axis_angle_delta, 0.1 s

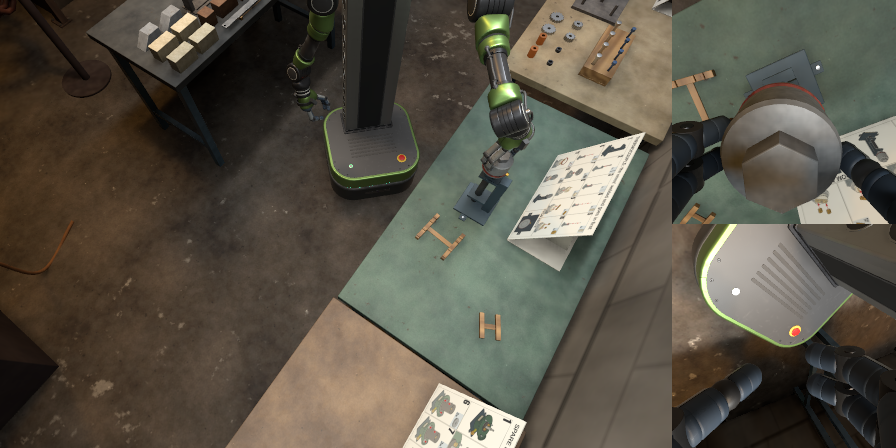R 100 -253 645, -4 54 -84, -72 57 40, 29, tips 0 -24 145, 12 23 147, -12 23 146. L 669 211 1022, 0 0 -100, -28 96 0, 67, tips 0 42 145, 12 -42 147, -12 -44 146. Base. Camera 1236 -357 2042, -40 5 -92, 16 99 -2

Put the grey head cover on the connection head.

right position: 0.0 0.0 0.0; gripper: 2.9; index: 0.0 0.0 0.0; middle: 0.0 0.0 0.0
left position: 0.0 0.0 -0.1; rotation: 0.01 0.00 -1.00 2.5; gripper: 5.2; thumb: 0.0 -2.0 -0.3; index: 0.0 1.7 -0.2; middle: 0.0 1.7 -0.2
base: 0.0 0.0 0.0
